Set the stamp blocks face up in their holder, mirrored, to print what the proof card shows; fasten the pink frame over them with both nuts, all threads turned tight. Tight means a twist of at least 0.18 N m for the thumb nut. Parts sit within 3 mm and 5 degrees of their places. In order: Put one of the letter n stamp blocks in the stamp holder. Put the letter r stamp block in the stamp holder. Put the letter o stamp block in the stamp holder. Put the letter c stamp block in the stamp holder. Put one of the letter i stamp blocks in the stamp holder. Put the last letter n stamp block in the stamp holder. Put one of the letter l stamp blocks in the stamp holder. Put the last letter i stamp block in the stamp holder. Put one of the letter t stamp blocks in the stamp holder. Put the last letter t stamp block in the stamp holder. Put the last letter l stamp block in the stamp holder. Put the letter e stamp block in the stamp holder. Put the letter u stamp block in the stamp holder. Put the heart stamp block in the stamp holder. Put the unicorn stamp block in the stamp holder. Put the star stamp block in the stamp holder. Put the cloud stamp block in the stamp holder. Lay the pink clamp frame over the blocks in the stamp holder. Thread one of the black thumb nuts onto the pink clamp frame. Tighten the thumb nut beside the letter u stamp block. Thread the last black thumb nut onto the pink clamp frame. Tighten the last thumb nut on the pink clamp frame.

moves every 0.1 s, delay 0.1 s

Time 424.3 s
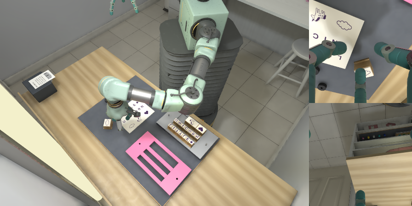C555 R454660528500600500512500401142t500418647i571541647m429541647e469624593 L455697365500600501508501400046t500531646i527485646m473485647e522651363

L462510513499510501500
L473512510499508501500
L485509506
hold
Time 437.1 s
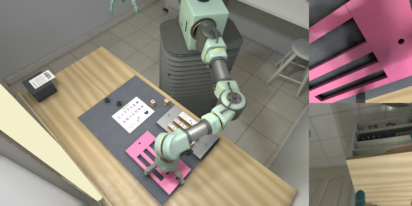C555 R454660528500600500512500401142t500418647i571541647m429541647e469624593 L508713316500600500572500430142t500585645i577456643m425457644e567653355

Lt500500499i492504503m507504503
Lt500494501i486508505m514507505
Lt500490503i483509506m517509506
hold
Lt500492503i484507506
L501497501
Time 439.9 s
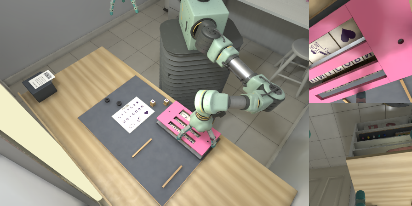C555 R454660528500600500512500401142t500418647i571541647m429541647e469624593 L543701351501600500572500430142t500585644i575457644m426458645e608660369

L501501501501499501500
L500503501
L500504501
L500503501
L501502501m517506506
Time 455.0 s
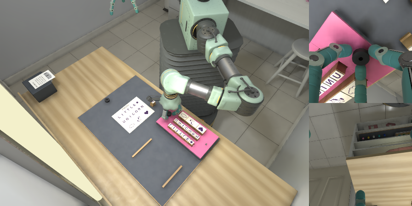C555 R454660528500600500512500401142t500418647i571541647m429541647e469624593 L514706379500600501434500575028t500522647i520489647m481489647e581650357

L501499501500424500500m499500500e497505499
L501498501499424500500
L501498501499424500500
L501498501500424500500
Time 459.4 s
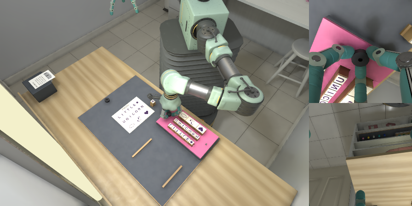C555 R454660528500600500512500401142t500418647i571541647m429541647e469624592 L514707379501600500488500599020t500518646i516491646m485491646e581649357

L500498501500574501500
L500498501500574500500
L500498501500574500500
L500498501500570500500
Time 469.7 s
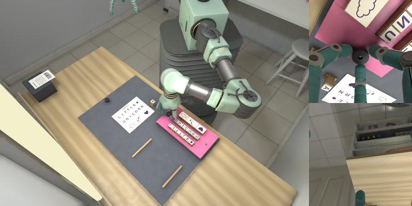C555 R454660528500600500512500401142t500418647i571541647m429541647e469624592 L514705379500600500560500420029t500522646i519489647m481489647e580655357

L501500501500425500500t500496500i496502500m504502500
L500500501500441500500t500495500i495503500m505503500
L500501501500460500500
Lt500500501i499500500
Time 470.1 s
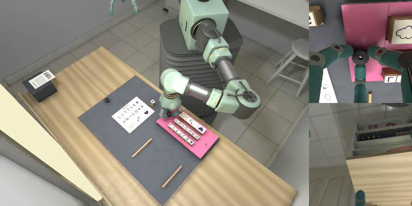C555 R454660528500600500512500401142t500418647i571541647m429541647e469624592 L514706379500600500599500485023t500519647i517491647m484490647e580655357

L501500501500498500500t500497498i495502497m504503497
L502499501500523500500t500493496i491505495m508506495e499503501
L502499501500547500500m507506496
L501499501500564500500t500494498i493505497
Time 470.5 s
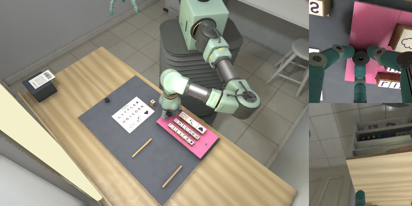C555 R454660528500600500512500401142t500418647i571541647m429541647e469624592 L514706379500600500599500483020t500519646i515490646m485491646e580655357

L501498501500571500500i494506497
L501498501500573500500m507505497
L501498500500574500500
L501499500500574500500t500493497i493507496m508505496e499497500
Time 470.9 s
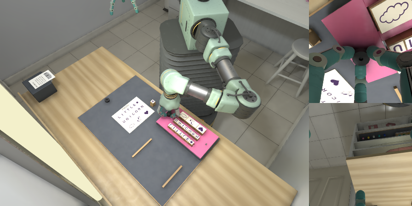C555 R454660528500600500512500401142t500418647i571541647m429541647e469624592 L514706379500600500558500418020t500519646i515490646m484491646e580654357

L501498500500574501500t500492496i492508495m509506495
L501498500500574501500t500491496i491508495m510507495
L501498500500574501500
L500498501499574500500i491509495e497498498
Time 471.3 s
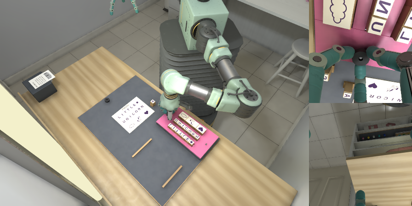C555 R454660528500600500512500401142t500418647i571541647m429541647e469624592 L514706379500600500478500402020t500518646i515490646m485491646e581653357

L500498501499574500500
L500498501499574500500
L500498501500574500500
L500498501500574500500
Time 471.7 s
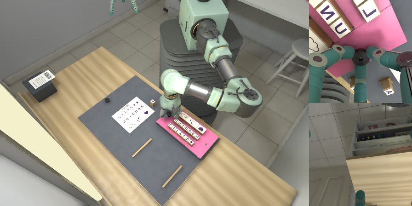C555 R454660528500600500512500401142t500418647i571541647m429541647e469624592 L514706379500600500413500450020t500518646i515491646m485491646e581652357

L500498501500574500500e498498499
L500498501500574501500
L500498501500574501500
L500498501500574500500
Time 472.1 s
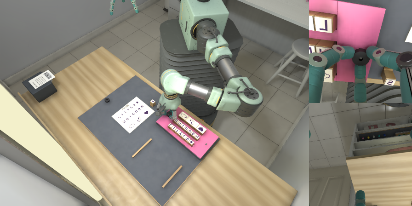C555 R454660528500600500512500401142t500418647i571541647m429541647e469624592 L514706379500600500405500531020t500518646i515491646m485491646e581651357

L500498501500574500500e497498499
L500498501500574500500
L501498501500574500500i492510495
L501498502500574500500
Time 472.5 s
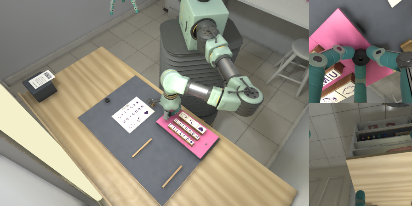C555 R454660528500600500512500401142t500418647i571541647m429541647e469624592 L514706379500600500459500591020t500518646i515491646m484491646e580649357

L501498502500574500500e499499499
L501498502500574500500
L501498502500574500500
L501498502500574500500
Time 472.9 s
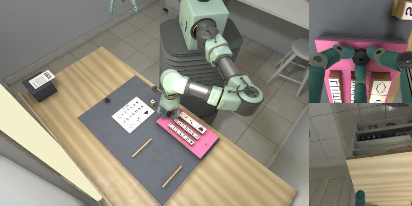C555 R454660528500600500512500401142t500418647i571541647m429541647e469624593 L514706379500600500540500592020t500518646i515491647m485491646e580649357

L501498502500571500500
L501498501500551500500
L501498501500529500500e498503499
hold
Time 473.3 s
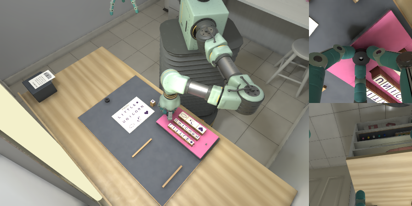C555 R454660528500600500512500401142t500418647i571541647m429541647e469624593 L513706379500600500590500543020t500518646i515491647m485491646e581647357

hold
hold
hold
L502497501500498500500t500496498i496504498m505504498
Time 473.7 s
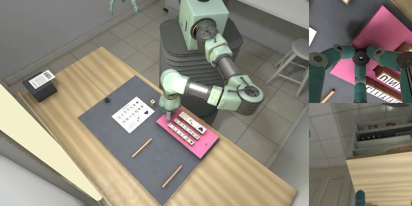C555 R454660528500600500512500401142t500418647i571541647m429541647e469624593 L513706379500600500592500538020t500518646i515492647m485491646e581648357

L502497501500492500500t500499500i499500500m501500500
L502496501500472500500t500501500i501499500m499499500
L501495501500450500500t500503500i502499500m497499500
L501495501500433500500i502499499
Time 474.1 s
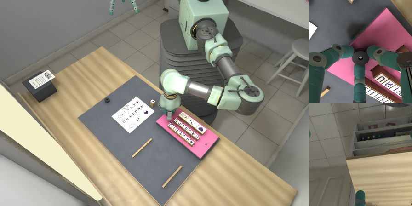C555 R454660528500600500512500401142t500418647i571541647m429541647e469624592 L514706379500600500580500560024t500520647i517490647m483489647e581648357

L501496501500426500500
L501498501500423500500
L501499501500423500500e498505499
L501499501500422500500i501499500m499499500
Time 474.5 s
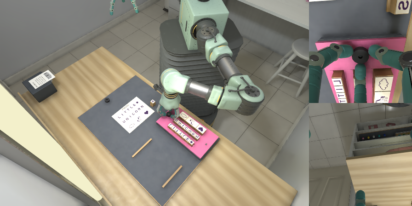C555 R454660528500600500512500401142t500418647i571541647m429541647e469624592 L514705379500600500508500600027t500522647i518490646m482489647e581649357

L501498501500423500500
L501498501500423500500
L501498501500423500500m499500500e497505499
L501499501500422500500
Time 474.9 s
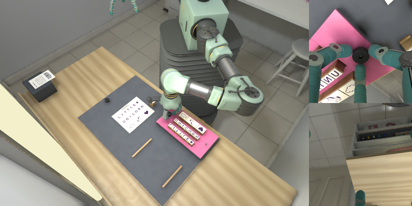C555 R454660528500600500512500401142t500418647i571541647m429541647e469624592 L514705379500600501429500571028t500522647i519489646m481488647e581650357

L501499501500422500500
L501499501500423500500
L501498501499423500500e497505499
L501498501499423500500
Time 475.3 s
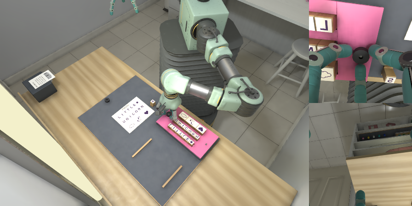C555 R454660528500600500512500401142t500418647i571541647m429541647e469624592 L514705379500600501400500491029t500522647i519489646m480489647e581651357

L500498501500423500500
L501498501500422500500
L501498501500422500500
Re498500499 L501499502500422500500e496505499
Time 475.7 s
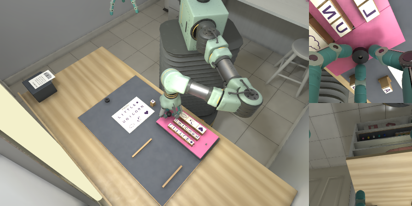C555 R454660528500600500512500401142t500418647i571541647m429541647e469625592 L514705379500600500443500418029t500522647i519489646m480489647e581652357

L501499502500423500500
L500499501500423500500
L501499501500423500500
L501499501500423500500
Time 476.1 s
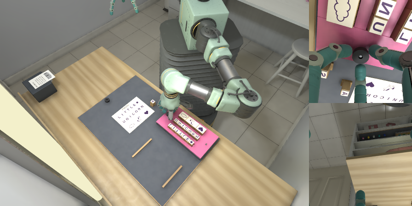C555 R454660528500600500512500401142t500418647i571541647m429541647e469624592 L514705379500600500526500403029t500522647i519489646m480489647e580654357

Re499500498 L501498501500423500500e497506499
L501499501500423500500
L501500501500425500500t500496500i497502500m504502500
L500501501500441500500t500495500i496502500m505503500
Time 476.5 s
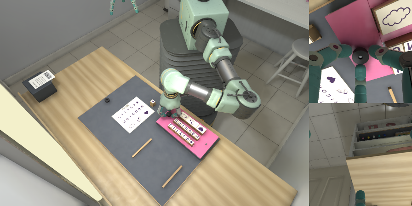C555 R454660528500600500512500401142t500418647i571541647m429541647e469625592 L514706379500600500590500457027t500521647i519489646m481489647e580655357

L501501501500460500500t500495500i496502500m505503500
Lt500499500i496503500m501501499
L501500501500498500500t500498499i498501499m504502498
L501499501500524500500t500494497i494503497m508505496
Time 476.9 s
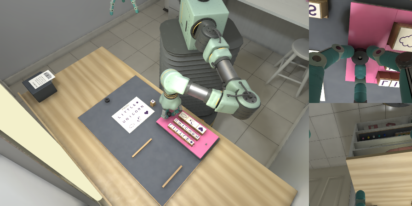C555 R454660528500600500512500401142t500418647i571541647m429541647e469625592 L514706379500600500599500490022t500519647i516491647m483490647e580655357

L501499501500548500500t500493497i492504496m510506496
L501499501500566500500e499498500
L501499501500573501500m509504496
L501499501500575501500i493505497
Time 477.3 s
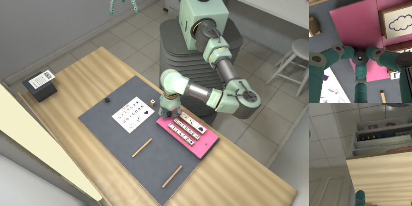C555 R454660528500600500512500401142t500418647i571541647m429541647e469625592 L514706379500600500575500434020t500518646i515490646m484492647e580655357

L501499501500575500500t500493497i493506496m511504495
L501499502500576500500t500492497i491507495m512504495e497497499
L501499502500576500500i490508495m513505494
L501499501500576500500
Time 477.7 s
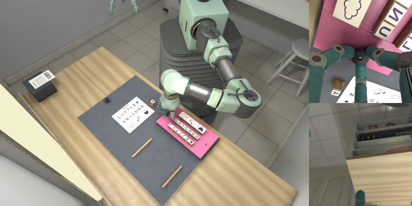C555 R454660528500600500512500401142t500418647i571541647m429541647e469625592 L514706379500600500500500400020t500518646i515491646m484492647e581653357

L501498501499576500500t500491496i490507495
L501499501499576500500
L501499501500576500500e498498499
L501499501500575500500
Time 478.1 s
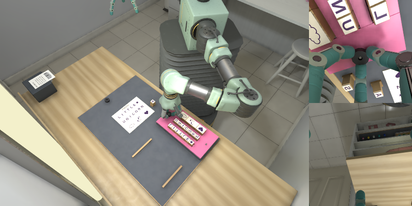C555 R454660528500600500512500401142t500418647i571541647m429541647e469625592 L514706379500600500425500434020t500518646i516491646m484492647e580652357

L501499501500575500500
L501499501500576500500
L502499501500576500500t500494497i494505496m509502496e499498499
L501499501500576500500i493506496m510502496
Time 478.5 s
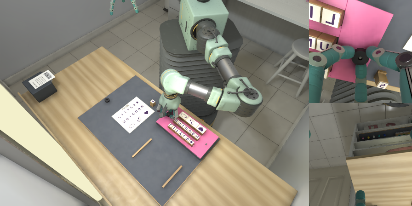C555 R454660528500600500512500401142t500418647i571541647m429541647e469625592 L514706379500600500401500513020t500518646i516491646m484492647e580651357

L501499501500576501500
L501499500500576501500t500494498i494506497m510501497
L501498500500572500500i494509496m511500496
L501498501500552500500t500492497i495511496m511502496e497500499
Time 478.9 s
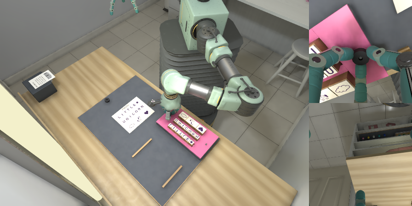C555 R454660528500600500512500401142t500418647i571541647m429541647e469625592 L514706379500600500444500583020t500519647i513488646m485491647e581650357

L501499502500529500500t500491496i496512496m512503495
Lt500490496i496513496
Li496514495
Li496515495
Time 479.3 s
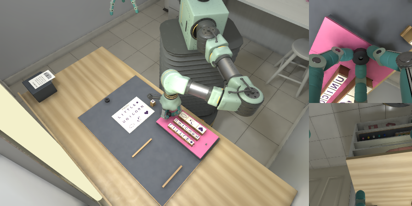C555 R454660528500600500512500401142t500418647i571541647m429541647e469625592 L514706379500600500466500594020t500519647i514487646m485492647e581650357

Lm511502495
L500498501500501500500t500484492i489520490m518506491
L500498501500502500500t500477488i481524483m525510484
L500498501500516500500i481525483m526510484
L500498501500538500500t500477488
L500498501500554500500i482526482
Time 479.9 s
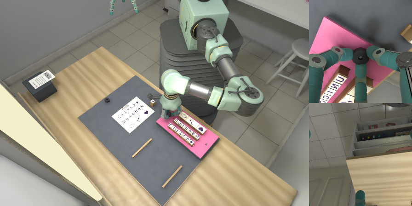C555 R454660528500600500512500401142t500418647i571541647m429541647e469625592 L514706379500600500474500596019t500518647i514488646m486493646e581650357

L499498501500558500500m525507485
L500498501500546500500m527505484
L500498501500528501500i481524483m528503485
hold
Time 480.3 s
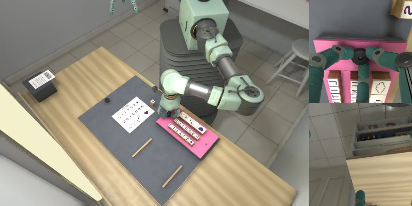C555 R454660528500600500512500401142t500418647i571541647m429541647e469625592 L514707379501600501531499595018t500517646i514489646m484497646e581648357

Li482526483m529500485
hold
L500498501499501500500i482527482m530499485
hold
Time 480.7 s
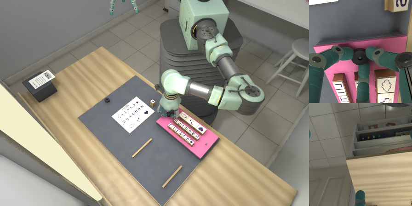C555 R454660528500600500512500401142t500418647i571541647m429541647e469625592 L514707379500600501536499593018t500517646i514489646m484497646e581648358

Lt499479488i483528482m530498485
L500498501500503500500
L500498501500513500500t499479488m530496485
L500498501500524500500e497503499
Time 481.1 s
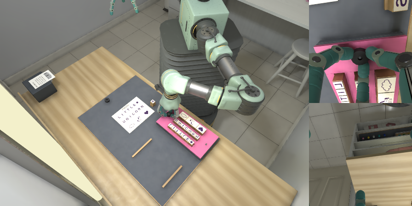C555 R454660528500600500512500401142t500418647i571541647m429541647e469625592 L514707379500600500538500593018t500517646i514489646m484497646e581648357

L500498501500528500500
L500498501500526500500t499479488i483529482m530495485
L500498501500518501500
hold
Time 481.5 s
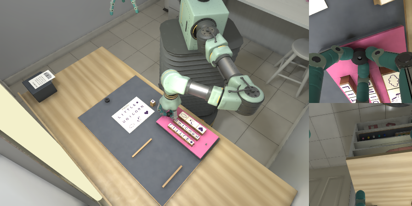C555 R454660528500600500512500401142t500418647i571541647m429541647e469625592 L514707379501600500561499579018t500516646i515489646m484497646e581649357

hold
hold
hold
L499498501499496500500t500489495i490516492m516502493
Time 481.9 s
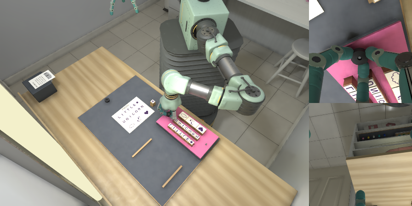C555 R454660528500600500512500401142t500418647i571541647m429541647e469625592 L514707379500600501565500576018t500516646i515489646m484497646e581648358

L499497501499490500500t500501500i499500500m501500500
L500495501499489500500t500501500i501499500m499499500
L500492501500490500500t500502500i503499500m499497500
L498483502500491500500t500503500i504499500m498497500
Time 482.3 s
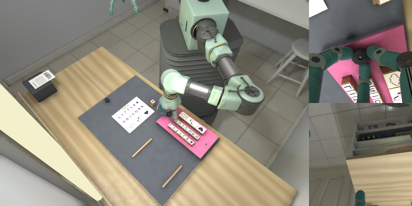C555 R454660528500600500512500401142t500418647i571541647m429541647e469625592 L514706379500600500557500582023t500519647i516488646m481496647e581648357

L493475504500488500500t500499499i500501500m502499499
L478472509500475500500t500506500i506498500m495495500
L463474514500459500500m495494500
L450481519500446500500t500506500i505499500m495493500
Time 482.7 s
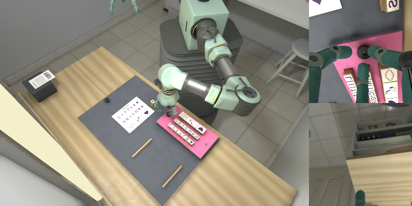C555 R454660528500600500512500401142t500418647i571541647m429541647e469625592 L508698381500600500535500594032t500524646i520486646m479492646e573650356

L444487521500440500500m498495500
L443493521500438500500t500501500
L443495521500437500500i501500500e430511507
L444497522500436500500e432508511
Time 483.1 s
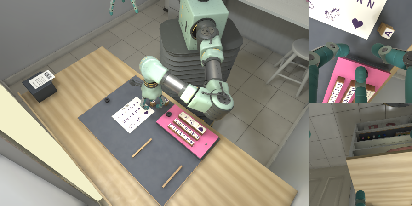C555 R454660528500600500512500401142t500418647i571541647m429541647e469625592 L489695387501600500468500595037t500527646i523486646m477487646e549654356

L443498522500436500500e433509516
L443499522500436500500e436509519
L443499521499436501500e440504521
L443499521499436501500e444498523
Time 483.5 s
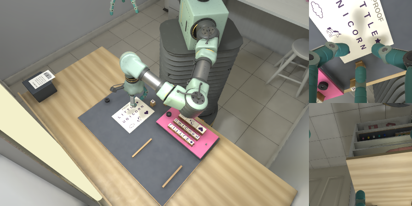C555 R454660528500600500512500401142t500418647i571541647m429541647e469624592 L470695393501600501413500550038t500527646i523486646m477487646e529656361

L444500521499437501500e447496525
L444501521500437501500e448496528
L444503521500438500500e451497530
L447506520500441500500e453499532
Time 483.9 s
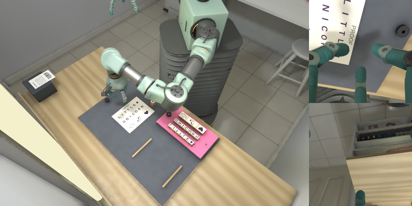C555 R454660528500600500512500401142t500418647i571541647m429541647e469624592 L451696400500600501402500481038t500527646i523486646m477487646e512655369

L451509519499445500500e458502532
L462513515499456501500e468504526
L473515511499469501500
L486512506500482501500
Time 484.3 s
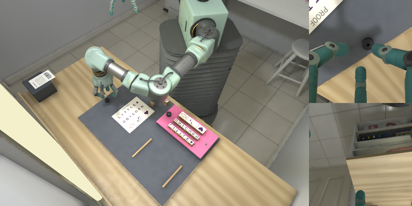C555 R454660528500600500512500401142t500418647i571541647m429541647e469624592 L437700405501600500426500433038t500527646i523486646m477487646e500655377

hold
hold
hold
hold
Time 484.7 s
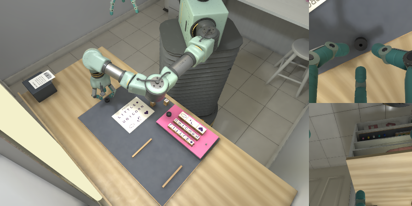C555 R454660528500600500512500401142t500418647i571541647m429541647e469624592 L435702405500600500431500428038t500527646i523486646m477487646e499657378

L501507501
L500515501500501500500
L501521501
L501521501
L501520501
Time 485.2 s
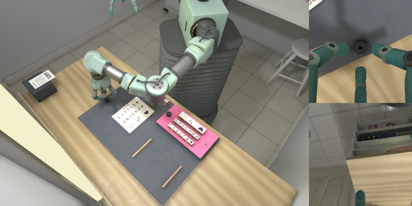C555 R454660528500600500512500401142t500418647i571541647m429541647e469624592 L435707405500600500430500428038t500527646i523486646m477487646e499660379

L501518501t500496500i497502500m503501500
L501512501t500495500m504502500
Lt500495500i496502500
Lt500495500i496502500m504502500
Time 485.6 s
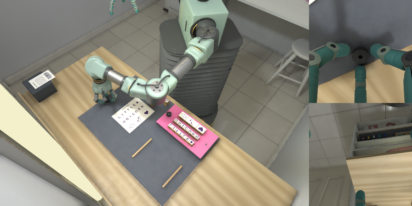C555 R454660528500600500512500401142t500418647i571541647m429541647e469624592 L435713405500600500430500429031t500523646i521488646m479488646e500663379

Lt500495500i496502500m504502500
Lt500495500i496502500
Lt500495500i496503500m504502500
Lt500499499i499501499m501501499
